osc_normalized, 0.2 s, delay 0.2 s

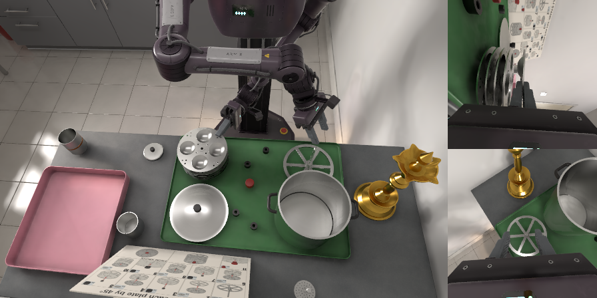R 404 217 216, 25 43 -87, 86 -50 0, 50. L 355 -111 99, 90 -44 -1, 0 0 100, 2. Base. Camera 896 27 996, -47 -11 -88, -10 99 -7

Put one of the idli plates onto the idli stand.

[0.000, 0.000, 0.000, 0.000, 0.000, 0.000, 0.10, -0.010, 0.230, 0.073, 0.000, 0.000, 0.000, 1.00, 0.000, 0.000, 0.000]
